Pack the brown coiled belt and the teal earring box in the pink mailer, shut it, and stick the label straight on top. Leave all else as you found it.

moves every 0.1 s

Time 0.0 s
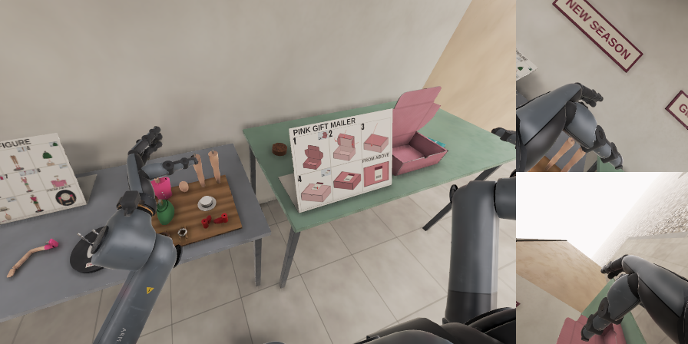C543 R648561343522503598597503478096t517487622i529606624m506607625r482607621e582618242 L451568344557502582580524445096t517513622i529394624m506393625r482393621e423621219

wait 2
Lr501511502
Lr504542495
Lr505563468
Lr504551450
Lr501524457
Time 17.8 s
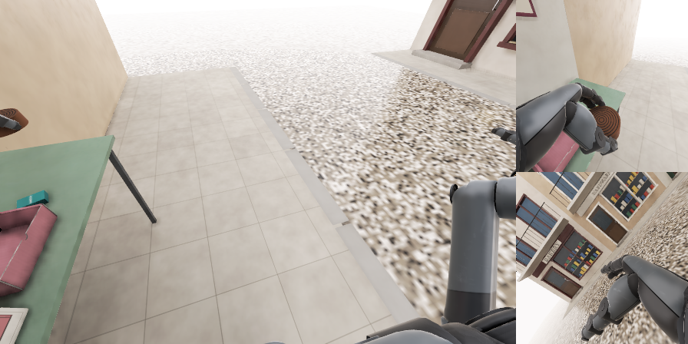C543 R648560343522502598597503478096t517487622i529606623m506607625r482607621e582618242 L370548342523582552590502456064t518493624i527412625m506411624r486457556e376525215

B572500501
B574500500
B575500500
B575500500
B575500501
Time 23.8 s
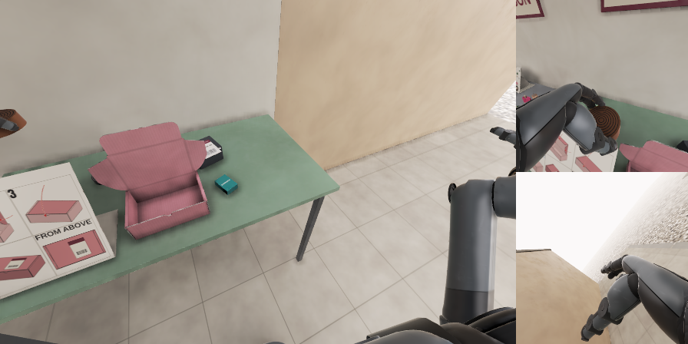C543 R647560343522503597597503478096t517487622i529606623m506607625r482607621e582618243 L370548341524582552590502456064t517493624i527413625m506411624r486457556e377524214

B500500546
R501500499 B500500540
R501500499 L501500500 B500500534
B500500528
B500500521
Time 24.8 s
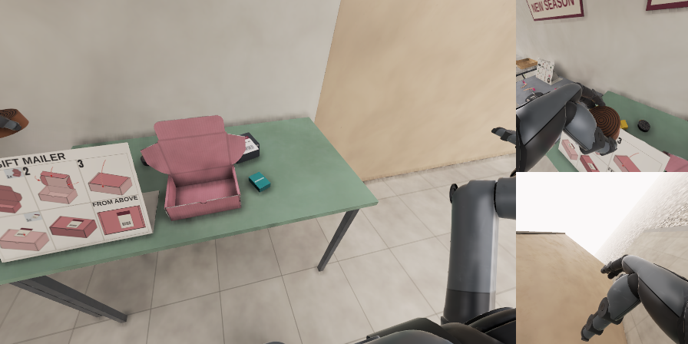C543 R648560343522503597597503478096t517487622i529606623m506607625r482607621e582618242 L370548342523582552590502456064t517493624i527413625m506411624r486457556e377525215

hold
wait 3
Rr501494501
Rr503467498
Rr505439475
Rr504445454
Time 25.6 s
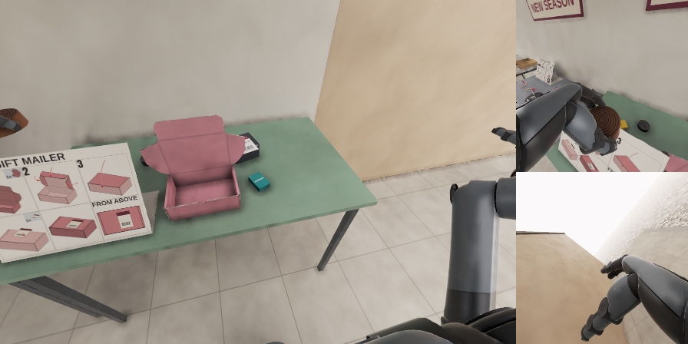C543 R648561343522503598597503478096t517487622i529606623m506607625r485570617e582618242 L370548342523582552590502456064t517493624i527413625m506411624r486457556e376525215

Rr502471452
Rr500492473
hold
Rr500500495
R497499505497498499500t500502500i500499500m500499500 L509504501499501500500
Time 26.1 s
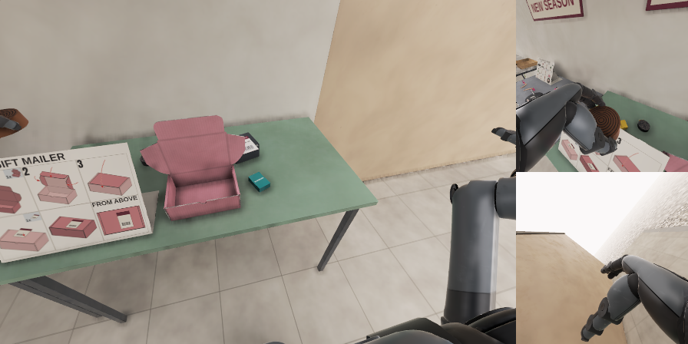C543 R648560343522503598597503478096t517487622i529606623m506607625r487540570e582618242 L370548342523582552590502456064t517493624i527413625m506411624r486457556e376525215

R492498515492492498500t500507502i500496501m500496500r500500496 L527514505498502501500
R488497523488488497500t500504501i500497501r500500499 L541522508497503502500
R487498527486487497500t500502501e536478498 L547524510497504503500
R486497527486487496500t500501500i500498500m500497500e537475500 L547524510496505502500
R486496526486487496500t500504501i500496501m500498500e534474503 L545524509496505502500
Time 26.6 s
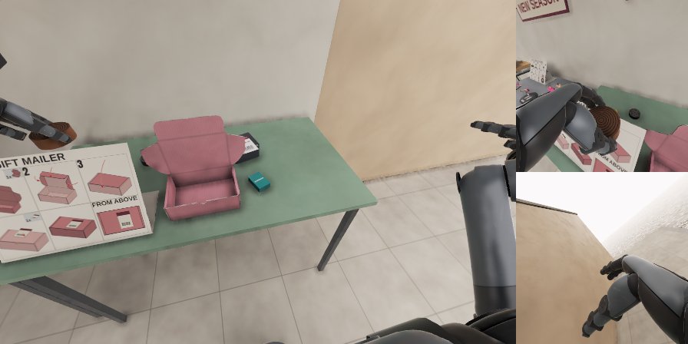C543 R641560354503522598600495498094t517492623i529602625m506603625r487540567e597609242 L391559346524585546587503450064t517493624i527413625m506411624r486457556e374529223

R486496526486487497500t500501500i500498500e531473508 L544524509497504502500
R486496526486487497500t500506501i500497500m500497500e529472511 L544525510497504501500
R485497527486487496500t500514502i500494501m500493500r500500498e527471513 L544528512497504501500
R484498527487487496500t500502500i500498500m500496500r500500501e523471515 L541528513497503502500
R481498525487488497500t500504500i500497500m500497500r500500499e520472516 L540530514497503502500
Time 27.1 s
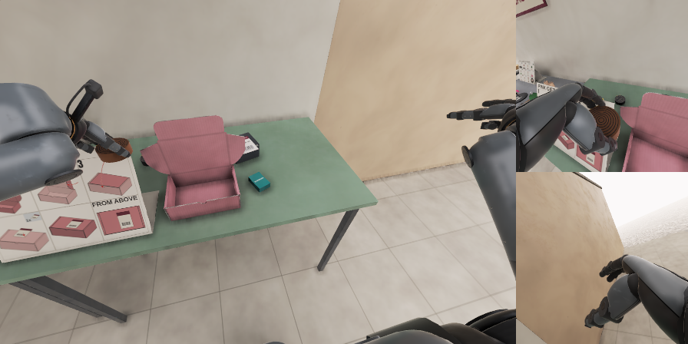C543 R632559369483546587597491524077t517503625i528596626m506596625r487540566e612594248 L414573351524589539583503445064t517493624i527413625m506411624r486457556e373538241

R478500522488489497500t500494498i500502499r500500501 L538531515498503501500
R473503519490490497500t500498500i500501500m500498500 L536533516498502501500
R468505517492491498500t500506500i500497500m500494500r500500499 L534535518e513520537
R463508515493493498500t500501500i500499500m500499500r500500501 L533536519499502500500
R458510513493494498500t500506500i500497500m500498500r500500499e504488514 L533536519
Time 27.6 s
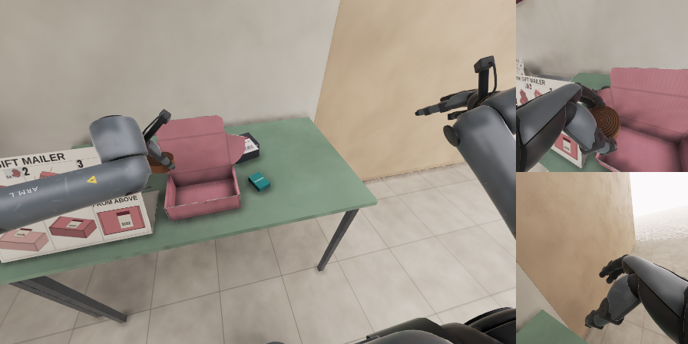C543 R616562378471562573591492542074t517503624i528594625m506592625r487540566e617584257 L434592361524591535581502441064t517493624i527413625m506411624r486457556e380549262

R454512510494495499500t500496499i500501500m500502500r500500501e503490513 L532537519499501501500
R451513507496495499500e501494512 L531536519499501501500
R449514506497496499500m500502500e499495515 L532536519
R449515506497496499500e498494518 L531536519500502500500
R448515506496496499500i500499500e497494521 L528537517
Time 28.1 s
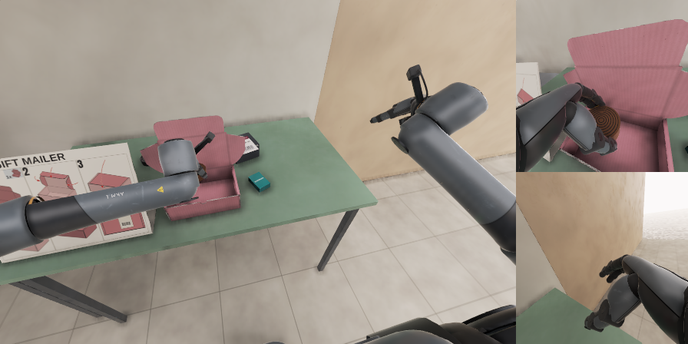C543 R589570383467568565587494549079t517500623i528595625m506594625r487540567e617580265 L451612371523591533579502439064t517493624i527413625m506411624r486457556e393561278

R448515506496496499500e495494525 L521539514499501501500
R448515506497496500500e493495527 L514540509
R448515506497496500500 L507541504
R459512505497497499500 L502539501
R478506502 L500535500t503480498i500509500m499511499
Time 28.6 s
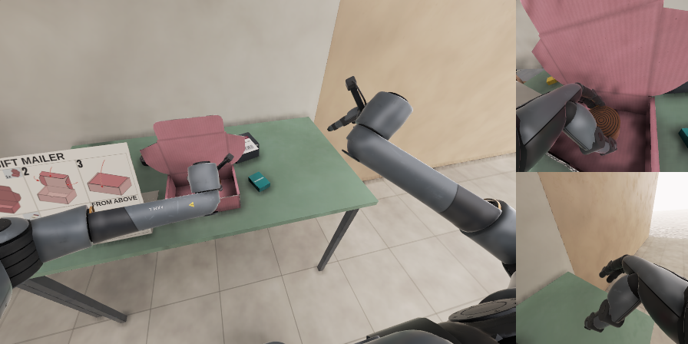C544 R562578386465573559584496555079t517499623i528594625m506595625r487540567e613578279 L458633376523592532579502438064t517493624i527413625m506411624r486457556e403572282

L499529499e506511499
R501499499500499501500 L500520499
L500513499t501489500i500505500m499506500
Lt499499500i500501500m500501500
L499502500t499501500i500499500m500499500
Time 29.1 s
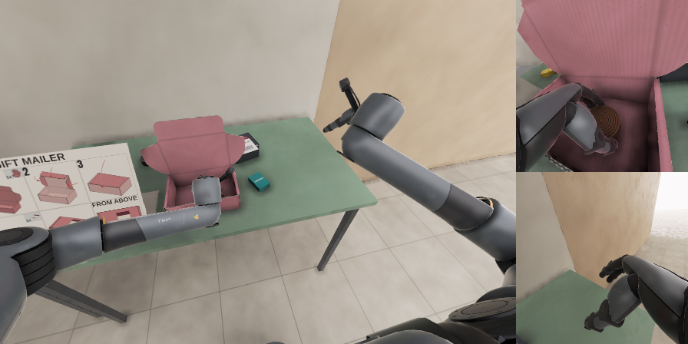C543 R561579386464573558583497556079t517499623i528594625m506595625r487540567e612579280 L458644376523592532579502438066t518493624i527412625m506411625r486457556e405577282

Lt499501500i500498500m500498500
L500500500t500501500i500498500m500498500
Lt500502500i500497500m500497500
Lt500509500i501492500m500493500r500501503
Lt500509500r500501505
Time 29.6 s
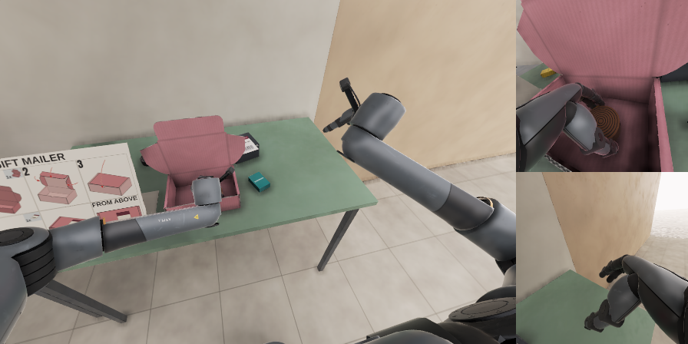C543 R561579386464573558583497556079t517499623i528594625m506595625r487540567e612579280 L458644376523592532579502438075t517498624i528407625m506406625r486457557e405577282

Lr500501505
Lr500501505
R494507499 L500490500r500501505
R481521497 L500471500r500501504
R471531495 L498458498r500501503e487480499
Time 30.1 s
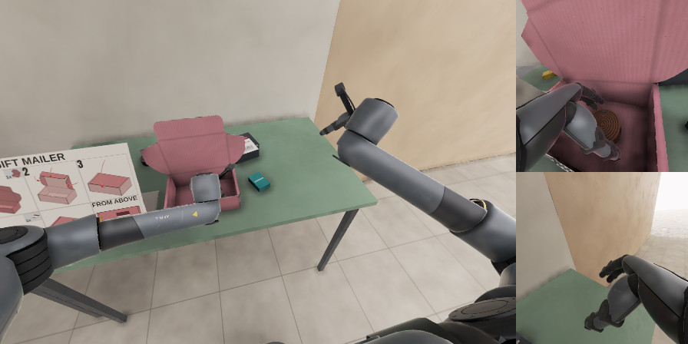C543 R557583385464573558583497556079t517499623i528594625m506595625r487540567e611581281 L458638376523592532579502439086t517505624i528403625m506402625r487459565e404575282

R467535494 L496458494501502499500e483478496
R467535494500499500500 L491467487501504498500t500498500m500501500e476482487
R468535494 L484478478502507496500t500493501i500503500m500504500r500500499e468486476
R468535494 L478488469503509495500t500497500m500503500r500500501
R467536494e482518506 L474496462504511494500t500495500m500503500r500500499
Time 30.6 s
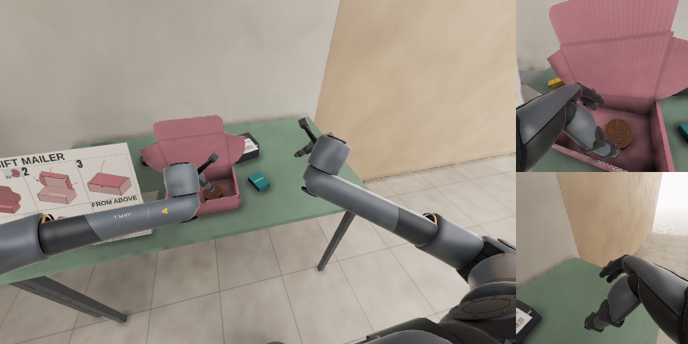C544 R540602382464574557583496556079t517499623i528594625m506595625r487540567e603590284 L452622366530589533573500431079t517500624i528405625m506405625r487460566e389565272

R466536494e481517506 L472500459504512493500t500501500r500500501
R467536494e480517505 L472501458504512492500t500498500i500501500m500502500
R468536494e479518504 L472501458504512492500t500492500i500505500m500505500r500500498
R468535494499499500500e478517504 L473501459504512493500t500498500i500503500m500502500r500499500
R468535494e477517503 L472501459504512493500t500497500i500502500m500503500
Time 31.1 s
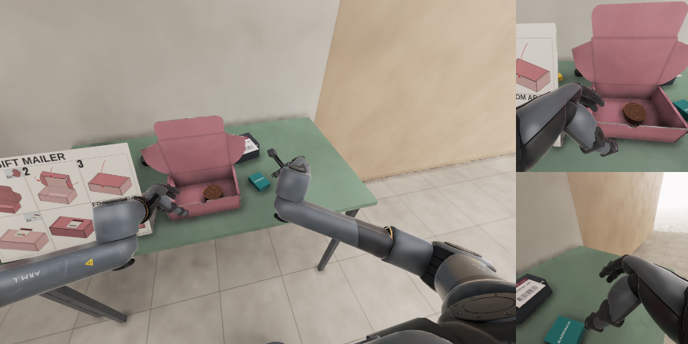C543 R522622379464574557582497556079t517499623i528594625m506595625r487540567e592600287 L438622344548582531556498417069t517495624i528409625m506409625r487460565e373557242

R468535494e476515503 L472500459504512493500t500502500m500501500r500500501
R474529495 L477501466503510494500t500497500i500501500m500502500
R487515497 L489502482501506496500t500491500i500505500m500505500r500500497
L497502496t500485499i500507500m500507499
Lt500504500i500499500m500499500r500500501
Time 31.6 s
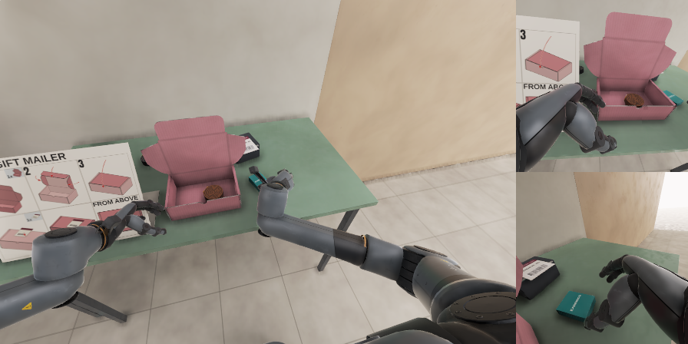C543 R512633377464574556582497557079t517499623i528594625m506595625r487540567e584605288 L429623331559576527544498410057t517487624i527413625m506414624r487459564e371550225

Li500497500m500496500
R499499500 Lt500511500
hold
L499501500
L499501500
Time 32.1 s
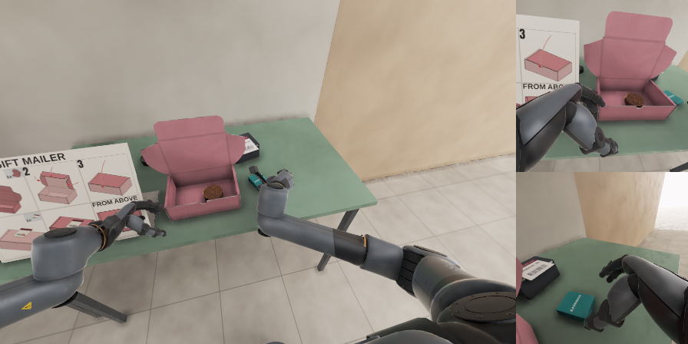C543 R511633377464574556582497557079t517499623i528594625m506595625r487540567e584605288 L429623331559576527544498410069t517496624i527411625m506410624r487460567e371550225

L499500500
hold
hold
R493506510500499500500t500501500m500499500
R485513520t500504501m500498500
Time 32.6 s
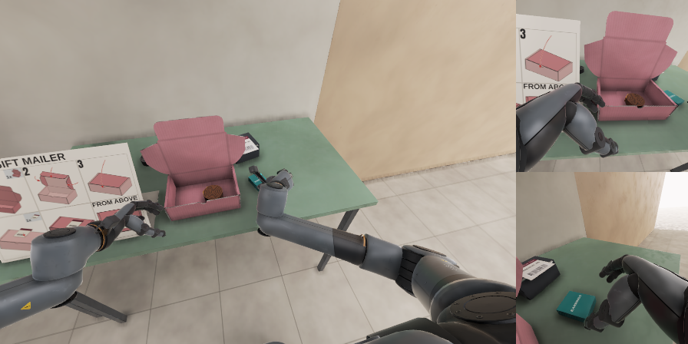C543 R510634379464574556582497557079t517499623i528594625m506595625r487540567e582605289 L429623331559576527544498410070t517497624i527411625m506410624r487460567e371550225

R482516524500499500500t500509501i500497500m500496500r500500498
R483516523500498500500t500502500m500497500r500500499e481499514
R487515517t500502500i500499500e485498511
R492516511t500498499i500499500m500498500r500500501
R497518505t500500499i500500499m500499500
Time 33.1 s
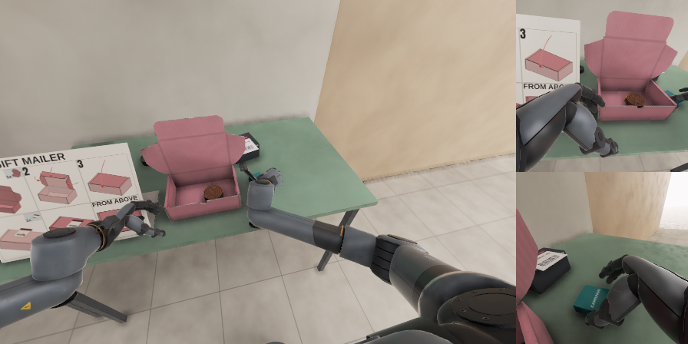C543 R503643389463574555581497559071t517504624i528592625m506591625r487540566e572605295 L429623331559576527544498410070t517497624i527411625m506410624r487460567e371549224

R499517502t500508500i500496500m500495500r500500499
R500511500t500501500i500497500m500498500r500500501
R500504500r500500501
Rr500500501
Rt500503500i500498500m500497500
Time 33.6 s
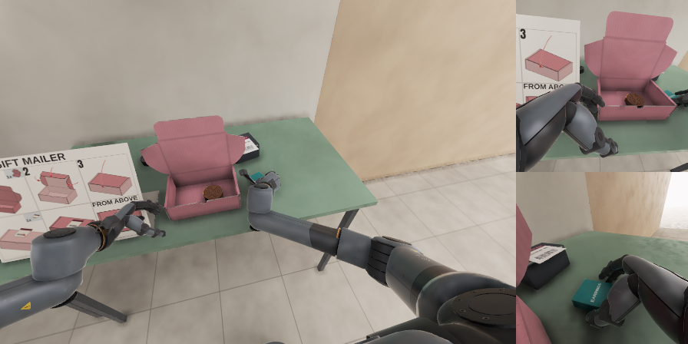C543 R502648390463574556581497559066t517506624i527588625m506588624r487540567e571606295 L429623331559576527544498410070t517497624i527411625m506410624r487460567e371550225

Rt500509500i499492500m500492500
Rt500512500i499488500m500488500
Rt500510500i499489500m500488500
Rt500502500i500500499m500501500
Rt501510499i500498499m500500499r500500497
